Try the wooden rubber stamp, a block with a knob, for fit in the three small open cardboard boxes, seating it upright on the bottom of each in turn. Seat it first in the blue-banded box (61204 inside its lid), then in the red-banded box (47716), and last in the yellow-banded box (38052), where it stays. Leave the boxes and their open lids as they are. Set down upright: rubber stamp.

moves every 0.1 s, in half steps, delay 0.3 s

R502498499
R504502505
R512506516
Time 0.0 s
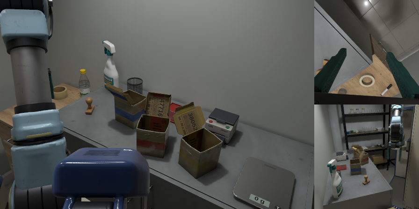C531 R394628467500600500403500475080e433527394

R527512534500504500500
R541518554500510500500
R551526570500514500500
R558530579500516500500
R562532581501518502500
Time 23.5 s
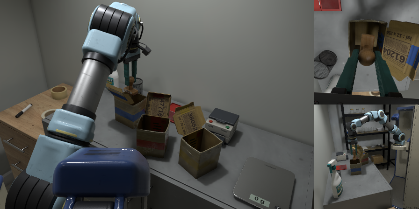C531 R477625502500600500439500421030e475545413

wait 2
R499508498
R500524497
R500552497500498500500
R500574497500494500500
R500594497
R502596499500498500500
R499588498
R499574498
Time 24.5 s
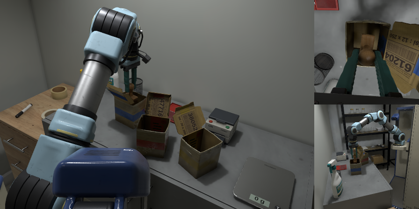C531 R477639501500600500441500419030e476549416

R499554498
R500536497
R500520500
R500512500
hold
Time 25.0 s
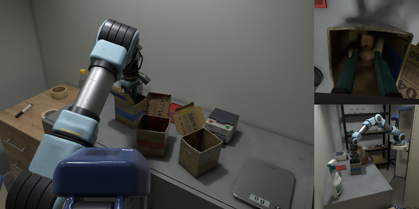C531 R477659501500600500441500419030e478556420

R500500497500500500510
R500500497500500500507
hold
R500498500
hold
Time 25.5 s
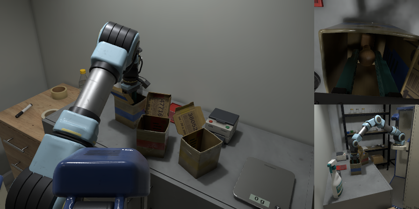C531 R477661501500600500441500419038e478557421

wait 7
R502498499
hold
hold
hold
R500498497500500500485
hold
hold
R500498500
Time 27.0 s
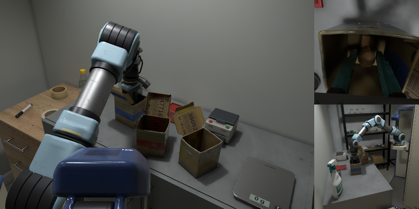C531 R478662501500600500441500419035e478557421

R500490500
R500478500
R499454498
R500426497
R502402499
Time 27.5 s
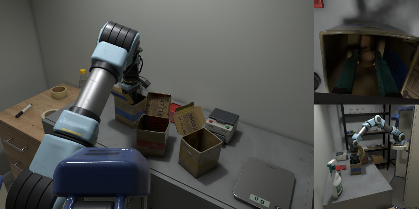C531 R478660501500600500441500419030e478556420

R500392500
R500394497500502500500
R504402489500506500500
R509408473500514500500
R517412453499524498500
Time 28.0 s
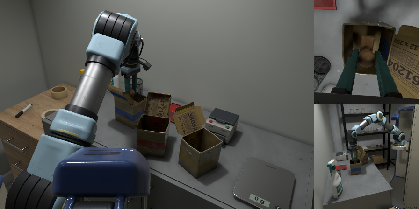C531 R478636501500600500441500419030e476547414

R522414434499532498500
R524424422498540501500
R524436412498548501500
R528454403497552500500
R528476398496552501500
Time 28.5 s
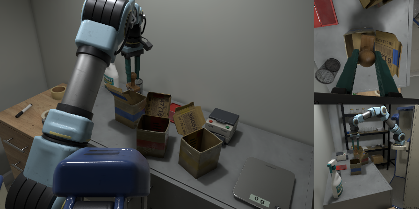C531 R482613488500600500423500436030e474532400

R533500397497550502500
R539522408498552501500
R547540424499556498500
R552556446500556497500
R552568466502550499500
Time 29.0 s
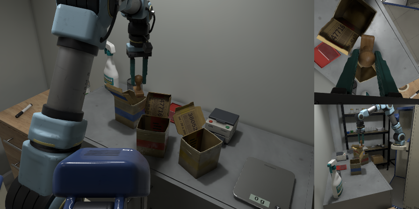C531 R490609462499600499402499479030e470519379

R545562479502538499500
R531544491502522499500
R517524496
R506510498500502500500
R502500499
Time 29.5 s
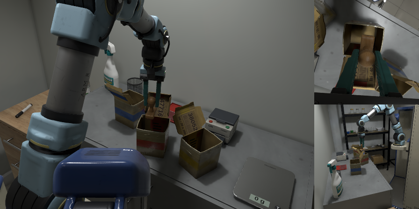C531 R502624453500600500402500518030e473519379

hold
hold
R501510502
R501524502
R501552502
R501574502
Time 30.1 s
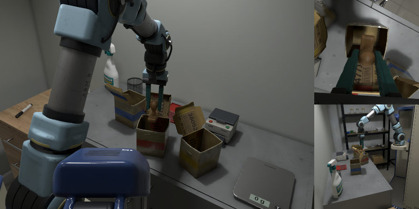C531 R503626453500600500402500519030e474520380

R500592500
R499598498
R499588498
R500574500
R500552500
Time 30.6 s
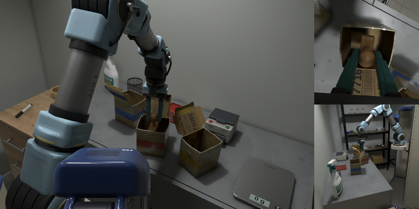C531 R504644454500600500402500519030e479526389

R499536498
R499520498
R499514498
hold
R500502500500500500510
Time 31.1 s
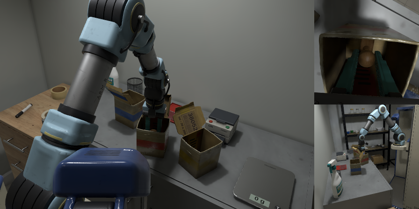C531 R504661454500600500402500519030e482532396

R500502500500500500507
hold
hold
hold
hold
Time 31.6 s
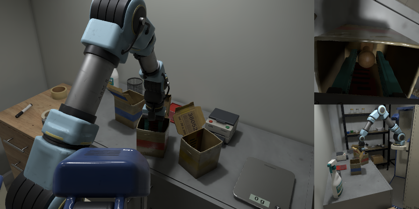C531 R504662454500600500402500519037e482532397

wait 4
R502498499500500500485
hold
R499498498
hold
R499492498
R500478500
R500456500
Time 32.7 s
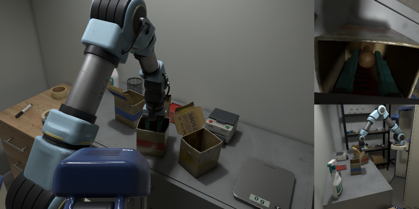C531 R504662454500600500402500519030e482532396

R500428500
R502408499
R500396500
R500394497500496500500
R502394493500490500500
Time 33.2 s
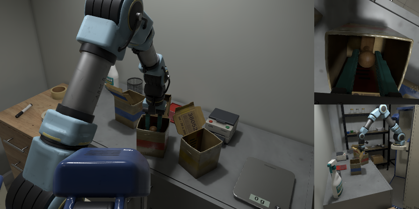C531 R504651454500600500402500519030e479526389

R509404483500482503500
R516416469500474503500
R522428460500466503500
R525438454500464503500
R528450455497464502500
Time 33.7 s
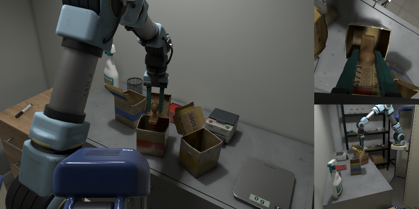C531 R505624451499600500400499509030e474518376

R531458455498464501500
R539468456498462501500
R551476454498464501500
R563492460499466498500
R573508467500468497500
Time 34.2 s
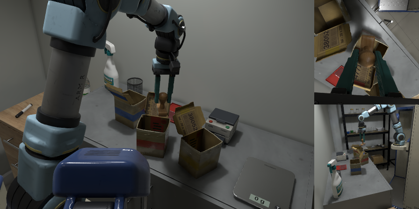C531 R512609439497600499403497476030e473514366

R579530478502472499500
R584550487503476498500
R579560496503482498500
R574562503503488498500
R559554504503494498500
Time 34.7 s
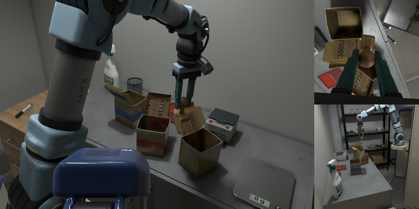C531 R531612431498600498414497449030e481517367

R538536503
R518518501500498497500
R506506501
hold
hold
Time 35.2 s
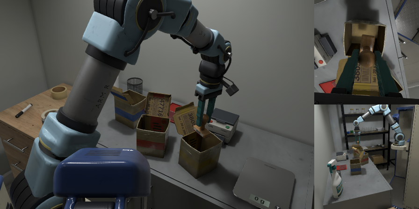C531 R546626431500600500418500442030e492523372

R500510500
R500526500
R498554501e525516508
R498576501e531522516
R500592500
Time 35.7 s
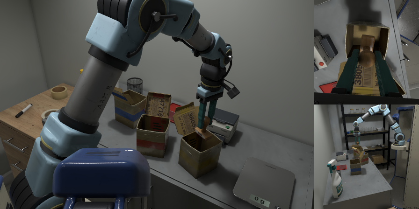C531 R547629432500600500419500442030e493524373

R499596498
R499588498
R498574501
R500554500
R499536498
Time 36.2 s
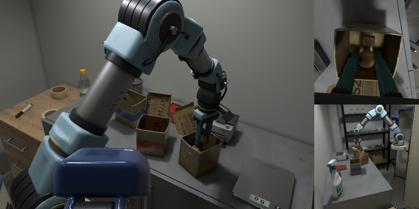C531 R547652432500600500419500442030e501531379

R499520498
R499512498
hold
R500502497501500502510
R502502499501500502507
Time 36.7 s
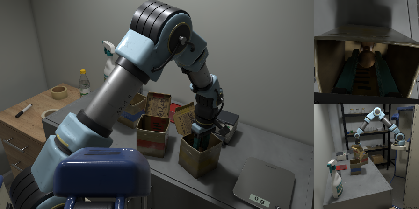C531 R547662432501600500419500442030e505535382

R500500500
hold
hold
hold
hold
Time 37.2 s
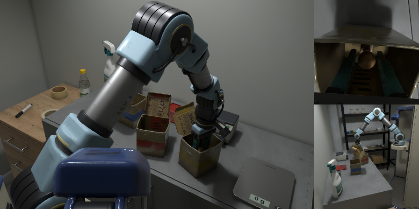C531 R547663432500600500419500442040e506536382

hold
hold
R499486498
R499470498
R500446500
R500426500
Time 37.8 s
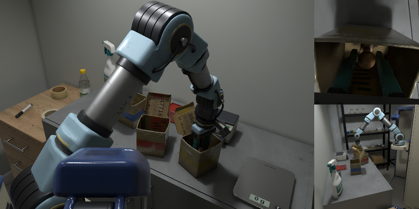C531 R547662432500600500419500442037e505535382

R500408500
R499400498
R500396497
R500398497
R500406500
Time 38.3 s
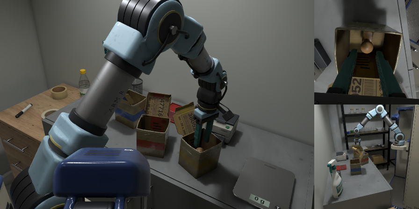C531 R547641432500600501419501442037e498527375

R500416500498500501540
R500438500498500501540
R500462500500500500540
R500482500500500500533
hold
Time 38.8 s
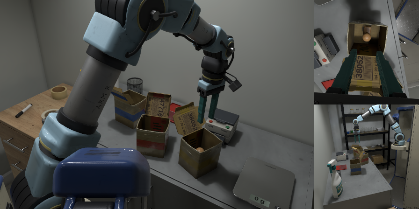C531 R547618432500600500419500442048e491521369

hold
hold
hold
hold
hold
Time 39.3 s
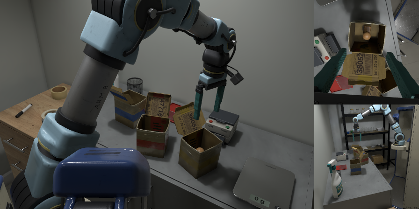C531 R547616432500600500419500442080e490521369

hold
hold
hold
hold
hold
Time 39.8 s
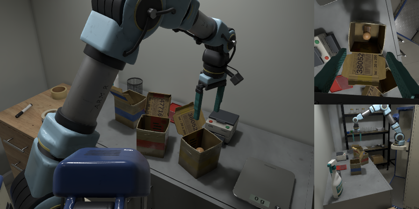C531 R547616432500600500419500442080e490521369

hold
hold
hold
hold
hold
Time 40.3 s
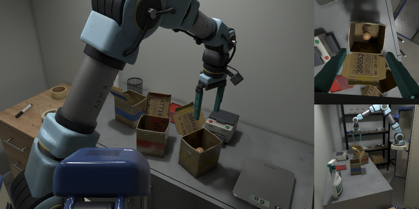C531 R547616432500600500419500442080e490521369

done
